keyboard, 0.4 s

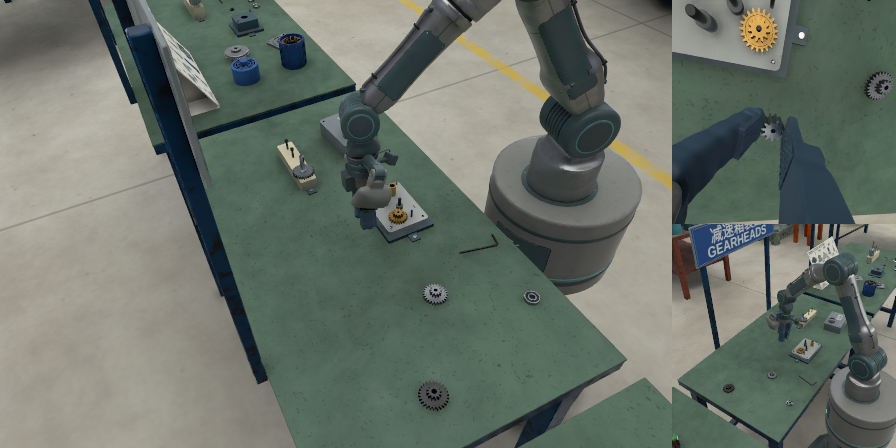R 18 803 786, 4 99 -15, 31 -15 -94, 24. Base. Camera 1717, -5 72 70, 100 6 0

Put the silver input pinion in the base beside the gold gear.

> d60 w40 e15 x9
